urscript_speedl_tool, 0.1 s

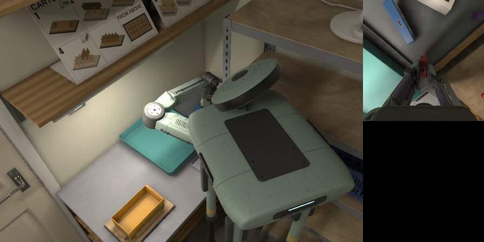R 58 1216 1220, 0 100 1, 100 0 5, 16. Base. Camera 1300, -6 71 70, 100 9 0

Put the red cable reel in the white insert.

speedl(in_tool([0.050, -0.054, -0.056, 0.00, 0.04, 0.16]), a=5)
rq_move(231)
set_base([0.000, 0.000, 0.00])
